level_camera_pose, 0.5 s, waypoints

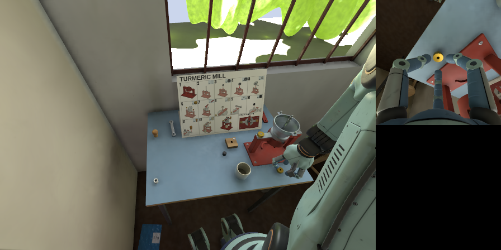R 399 631 296, -1 100 7, -33 -7 94, 35, tips 0 -26 147, 22 13 146, -22 13 147. Base. Camera 676, 0 77 64, 100 0 0
R600658324499600507467493594035t500500500i500500500m500500500 B500500500

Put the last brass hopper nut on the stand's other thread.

R600665324499600508467493594035m501500500
